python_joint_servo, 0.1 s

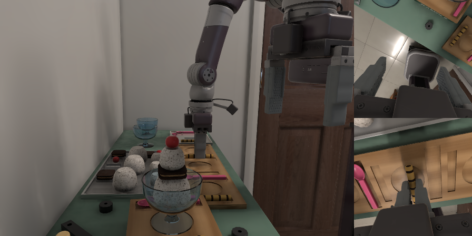R joints -3 54 27 81 -2 18 25, 468 -168 44, 0 -1 -100, -34 -94 1, 12. L joints 0 33 20 87 0 40 0, 495 187 220, 0 0 -100, 0 -100 0, 94. Torso joints 806. Base. Camera 797 450 272, -38 -91 -18, -92 38 1
right.servo_j([-0.056, 0.935, 0.472, 1.417, -0.030, 0.319, 0.433])
right.gripper.move(0.012)
left.servo_j([-0.006, 0.569, 0.357, 1.523, -0.003, 0.692, 0.009])
left.gripper.move(0.094)
torso.move(0.806)
base.move(0.000, 0.000, 0.000)

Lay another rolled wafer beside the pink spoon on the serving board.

right.servo_j([-0.158, 0.988, 0.433, 1.341, -0.003, 0.380, 0.510])
right.gripper.move(0.011)
left.servo_j([-0.006, 0.569, 0.357, 1.523, -0.002, 0.692, 0.007])
